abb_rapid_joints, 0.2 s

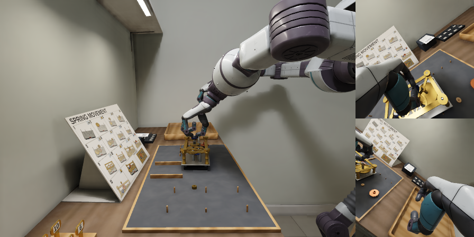R joints 146 88 -115 118 -105 59 -151, 641 -470 213, 0 0 -100, 100 9 0, 19, tips 24 31 133, 25 86 135, 9 54 93. L joints 127 19 -110 102 56 -67 90, 750 -105 110, 0 0 -100, -100 8 0, 2, tips 24 -40 134, 28 -69 136, 9 -56 80. Torso joints 427. Base. Camera 794 851 357, 3 -99 -16, -100 -2 -3
T_ROB_R: MoveAbsJ [146.3,87.8,-115.2,117.7,-104.8,58.9,-151.1], vmax, fine, tool0;
T_ROB_R: g_MoveTo 18.7;
T_ROB_R: Set_thumb [24.2,30.7,132.8];
T_ROB_R: Set_index [25.4,85.6,135.0];
T_ROB_R: Set_middle [8.7,54.0,92.6];
T_ROB_L: MoveAbsJ [127.0,18.8,-109.8,101.8,56.0,-67.3,90.1], vmax, fine, tool0;
T_ROB_L: g_MoveTo 1.6;
T_ROB_L: Set_thumb [24.2,-40.4,133.6];
T_ROB_L: Set_index [27.6,-68.9,135.7];
T_ROB_L: Set_middle [8.6,-55.9,79.7];
Set_torso [426.8];
Set_base [0.0,0.0,0.0];

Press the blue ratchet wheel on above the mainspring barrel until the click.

T_ROB_R: g_MoveTo 18.9;
T_ROB_R: Set_thumb [24.3,30.9,132.8];
T_ROB_R: Set_index [25.3,86.0,134.9];
T_ROB_R: Set_middle [8.7,54.0,92.8];
T_ROB_L: MoveAbsJ [127.0,18.5,-109.9,101.8,55.7,-67.6,90.3], vmax, fine, tool0;
T_ROB_L: g_MoveTo 0.0;
T_ROB_L: Set_thumb [24.5,-44.2,132.2];
T_ROB_L: Set_index [28.3,-64.7,133.5];
T_ROB_L: Set_middle [8.7,-55.9,79.9];
Set_base [0.0,-0.2,0.0];
